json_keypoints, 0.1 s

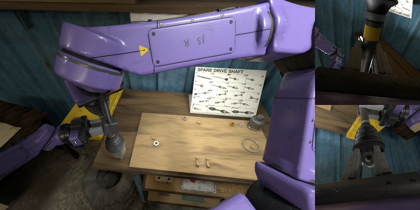R 444 3 466, 62 14 -77, -23 97 -1, 26. L 492 10 290, -16 -99 1, 99 -16 1, 25. Base. Head -23 45. Camera 126 -32 714, 65 -28 -71, -40 -92 0
{"right": {"points": [369.6, -13.6, 558.8, 449.7, -19.2, 466.7, 439.1, 25.8, 466.3]}, "left": {"points": [510.4, 128.3, 288.2, 513.8, 6.3, 289.6, 469.7, 13.2, 289.4]}, "base": [0.0, 0.0, 0.000], "head": [-0.409, 0.785]}

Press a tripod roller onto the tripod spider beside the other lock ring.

{"right": {"points": [372.9, -13.7, 553.1, 450.5, -5.8, 461.3, 445.8, 13.6, 461.2]}, "left": {"points": [509.3, 128.5, 289.2, 507.6, 7.2, 291.4, 473.5, 12.6, 291.2]}, "head": [-0.407, 0.785]}
